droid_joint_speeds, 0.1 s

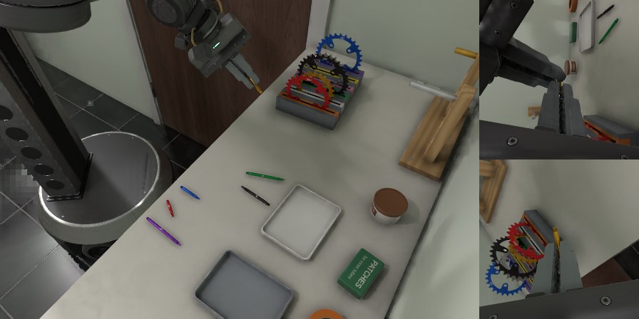R joints 92 48 -107 116 -66 -43 50, 580 -335 141, 61 -12 -79, -78 -26 -56, 5. L joints 49 -10 -76 62 -3 -7 127, 573 -302 136, 42 -89 -17, 7 22 -97, 3. Torso joints 759. Camera 527 -906 594, 3 63 -78, 100 -8 -3

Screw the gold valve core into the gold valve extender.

[-0.02, 0.00, 0.00, -0.01, 0.02, -0.01, -0.02, 1.00, 0.48, 0.04, -1.00, -0.03, 0.61, 0.00, -1.30, 1.00, 0.006]
